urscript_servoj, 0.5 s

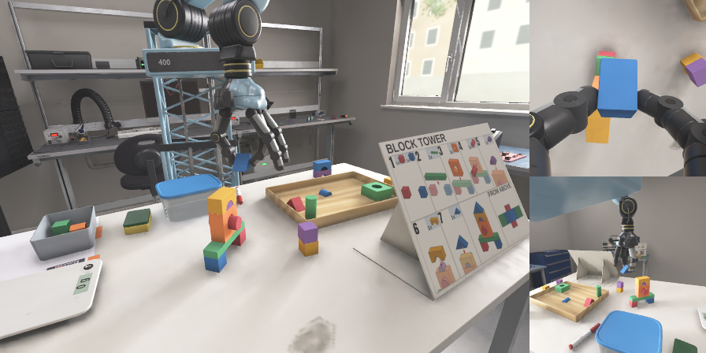R joints -55 54 -43 129 81 33 -116, 515 148 220, 0 0 -100, 45 89 0, 30, tips 0 -28 176, 30 94 176, 0 25 178, -30 95 176. Torso joints 867. Camera 1123 102 376, -93 15 -32, 17 99 -4
servoj([-0.9651, 0.9349, -0.7436, 2.2566, 1.4182, 0.5827, -2.0301])
rq_move(205)
set_thumb([0.000, -0.028, 0.176])
set_index([0.030, 0.094, 0.176])
set_middle([0.000, 0.025, 0.178])
set_ring([-0.030, 0.095, 0.176])
set_torso([0.867])

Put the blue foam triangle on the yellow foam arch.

servoj([-0.8266, 1.0166, -0.7606, 2.1457, 1.3901, 0.6315, -2.0395])
rq_move(229)
set_thumb([0.000, -0.021, 0.174])
set_middle([0.000, 0.013, 0.175])
set_ring([-0.030, 0.095, 0.177])
